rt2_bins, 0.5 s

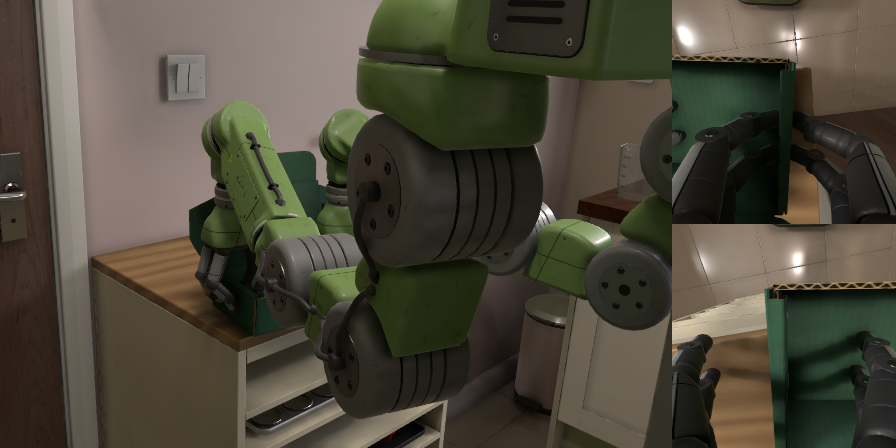R 583 -88 888, 1 -1 -100, -2 100 -1, 126, tips 19 -74 147, 18 74 146, -18 73 147, -18 -74 146. L 581 109 906, 0 0 -100, -1 100 0, 4, tips 18 11 143, 18 -9 143, -18 -9 143, -18 11 143. Base. Camera -285 562 1327, 77 -57 -29, -58 -81 5

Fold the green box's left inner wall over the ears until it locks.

0 128 128 128 128 128 128 18 128 128 128 128 128 128 128 128 128 128 128 128 128 128 119 128 128 128 247 128 135 131 128 118 133 128 117 133 128 137 133 128 128 128
